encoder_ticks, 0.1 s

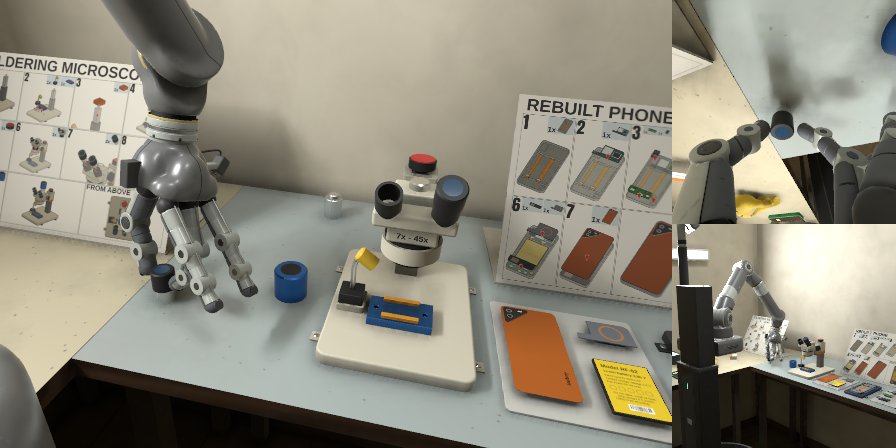R joints -27 41 -27 113 19 54 76, 496 68 52, -21 9 -97, -38 -92 0, 36, tips 0 -31 176, 30 124 157, 0 29 178, -30 124 157. Torso joints 760. Base. Camera 33 -235 407, 87 13 -47, 18 -98 5
1738,2519,1745,3333,2263,2660,2917,36,0,-31,176,30,124,157,0,29,178,-30,124,157,760,0,0,2048

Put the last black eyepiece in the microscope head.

1739,2521,1747,3335,2268,2654,2916,27,0,-26,176,30,124,158,0,23,178,-30,124,157,760,0,0,2048
